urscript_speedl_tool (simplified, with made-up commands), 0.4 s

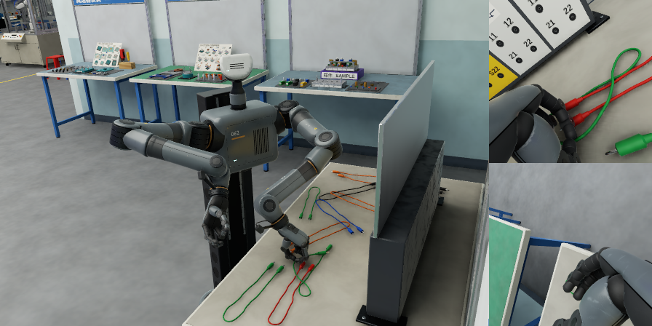R -116 717 1164, 41 23 -88, -57 82 -5, 36, tips 17 20 124, 26 73 124, 6 73 125, -13 40 67. L 122 914 1287, 1 100 -1, -92 2 38, 0, tips 18 -37 107, 24 -50 108, 6 -44 65, -14 -43 57. Base. Camera 921, -2 39 92, 100 6 0

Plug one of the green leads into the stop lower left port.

right: speedl(in_tool([0.000, 0.000, 0.000, 0.00, 0.00, 0.00]), a=5)
right: rq_move(159)
right: set_thumb([0.000, 0.000, 0.000])
right: set_index([0.000, 0.000, 0.000])
right: set_middle([0.000, 0.000, 0.000])
right: set_ring([0.000, 0.000, 0.000])
left: speedl(in_tool([0.000, 0.000, 0.000, 0.00, 0.00, 0.00]), a=5)
left: rq_move(188)
left: set_thumb([-0.001, 0.045, 0.003])
left: set_index([0.006, -0.065, 0.005])
left: set_middle([0.000, 0.000, 0.018])
left: set_ring([0.001, 0.004, 0.018])
set_base([0.000, 0.000, 0.000])
